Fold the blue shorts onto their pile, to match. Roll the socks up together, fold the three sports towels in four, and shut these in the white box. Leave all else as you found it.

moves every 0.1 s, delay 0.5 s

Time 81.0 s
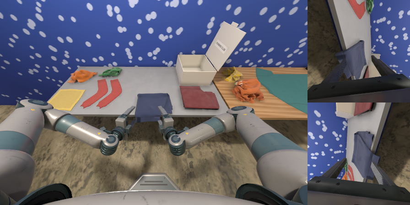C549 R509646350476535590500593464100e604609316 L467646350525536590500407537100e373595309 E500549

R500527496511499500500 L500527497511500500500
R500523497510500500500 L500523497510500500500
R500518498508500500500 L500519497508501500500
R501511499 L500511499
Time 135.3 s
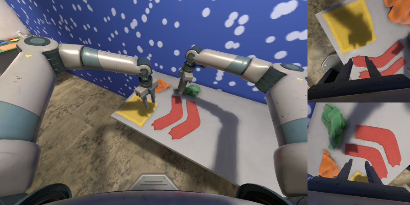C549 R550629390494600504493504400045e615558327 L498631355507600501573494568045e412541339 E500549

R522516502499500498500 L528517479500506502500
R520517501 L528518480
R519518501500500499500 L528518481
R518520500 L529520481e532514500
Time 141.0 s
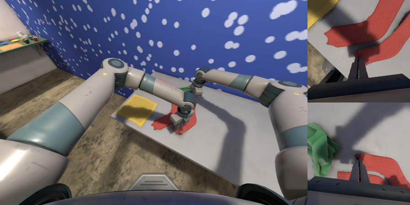C549 R576657390500600500490500400003e621570321 L538657332500600500587500549003e459559341 E500549

R473497513501500500500 L472497514
R475498512 L475498512
R479501510 L478501510
R481505509 L482505509
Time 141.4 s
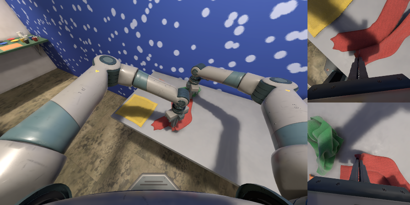C549 R566655395500600499490499400003e614570326 L528655337500600500587500549003e450557342 E500549

R483510508 L483511508e489504500
R484514507e477508508 L485515507e490507500
R486517506 L485518506
R487517506 L487518506
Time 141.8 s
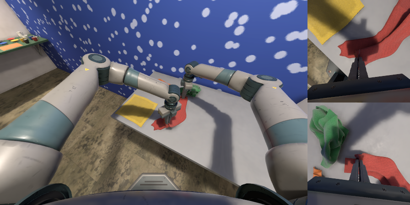C549 R558655400500600500490500400003e606571330 L521655341500600500587500549003e442556343 E500549

R489516504 L488517504
R491513504 L491513504
R495508502 L494507502
hold
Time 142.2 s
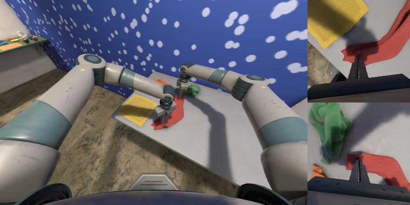C549 R552661403500600500490500400003e599574333 L515661345500600500587500549003e437558343 E500549

R499499499 L499500499
hold
hold
hold
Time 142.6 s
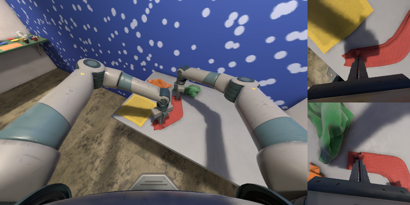C549 R550665404500600500490500400003e594577334 L512665346500600500587500549003e435562342 E500549

hold
R499498498 L499499499
R498498498
L498499499
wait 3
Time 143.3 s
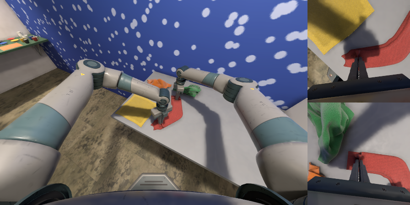C549 R550666405500600500490500400003e594577334 L512665346500600500587500549003e435562342 E500549

R499501499 L498502500
R499503500 L497504501
R498505500 L496505501
R497504500500500500510 L495504501500500500510
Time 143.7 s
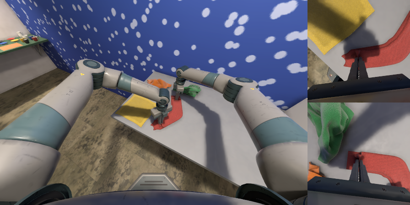C549 R549665404500600500490500400003e594577334 L512665346500600500587500549003e435562342 E500549

R498503501500500500506 L495503500500500500506
R499501502500500500514 L495501499500500500509
R500500503 L495500497
R500499504500500500510 L494500496500500500516
R500499504 L494500496
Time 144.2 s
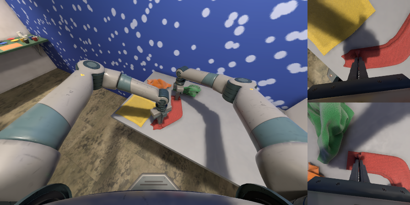C549 R549667405500600500490500400003e592578334 L511667347500600500587500549008e434563342 E500549

R500499504500500500509 L495500497500500500509
R500500504 L495500496
R500500504501500500509 L495500496500500500509
R500500504 L494500496
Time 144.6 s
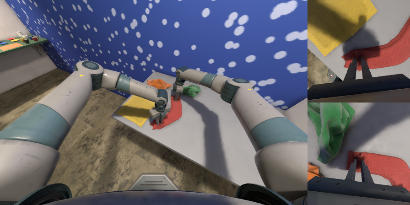C549 R549667406500600500490500400026e591578335 L509667347500600500587500549026e432563342 E500549

R500497504 L495500497
R500486503 L496498497
R499473501 L498495498
R499461500 L499492498
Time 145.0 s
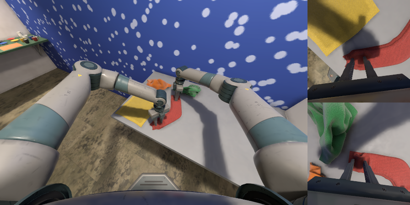C549 R549667408500600500490500400044e589579335 L507667346500600500587500549044e431563342 E500549

R500457499e505475504 L500491499
R500469498e501482504 L499493499
R500484498 L499496499
R499496498
